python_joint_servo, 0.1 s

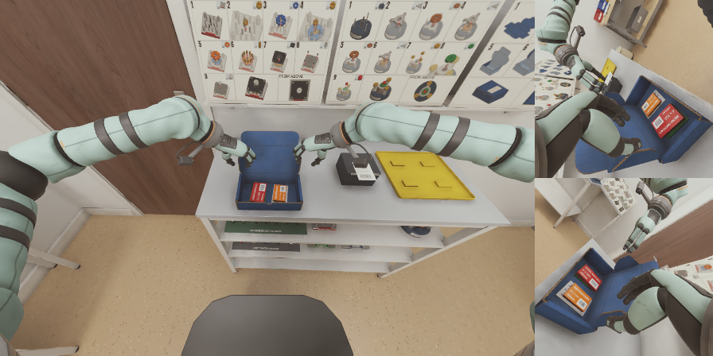R joints 78 67 -71 107 113 -48 -15, 500 -117 176, 19 8 -98, 24 96 12, 30, tips 13 18 105, 18 60 105, 3 61 105. L joints 74 57 -61 106 109 -63 -18, 490 80 178, 29 0 -96, 2 100 0, 30, tips 13 -18 104, 18 -61 105, 4 -61 105. Torso joints 284. Base. Head 0 45. Camera 118 0 549, 65 0 -76, 0 -100 0
right.servo_j([1.360, 1.164, -1.232, 1.862, 1.971, -0.830, -0.256])
right.gripper.move(0.030)
right.move_thumb(0.013, 0.018, 0.105)
right.move_index(0.018, 0.060, 0.105)
right.move_middle(0.003, 0.061, 0.105)
left.servo_j([1.294, 1.002, -1.056, 1.857, 1.906, -1.107, -0.309])
left.gripper.move(0.030)
left.move_thumb(0.013, -0.018, 0.104)
left.move_index(0.018, -0.061, 0.105)
left.move_middle(0.004, -0.061, 0.105)
torso.move(0.284)
base.move(0.000, 0.000, 0.000)
head.move(0.001, 0.780)

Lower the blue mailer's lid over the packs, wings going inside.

right.servo_j([1.395, 1.099, -1.210, 1.763, 2.079, -0.961, -0.413])
right.move_middle(0.004, 0.061, 0.105)
left.servo_j([1.314, 0.971, -1.041, 1.743, 2.008, -1.162, -0.415])
left.move_index(0.017, -0.060, 0.106)
left.move_middle(0.004, -0.061, 0.106)
